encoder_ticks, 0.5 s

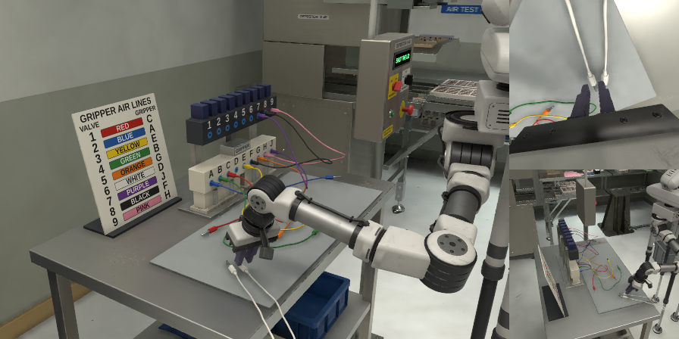R joints -89 76 81 102 -89 -79 29, 713 257 46, 34 -26 -90, 64 77 1, 17. Torso joints 684. Base. Camera 346 1189 652, 32 -88 -35, -94 -34 0
1040,2909,2965,3209,1033,1147,2378,17,684,0,0,2048

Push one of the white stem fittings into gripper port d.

1027,2883,2984,3216,1057,1163,2377,17,684,0,0,2048
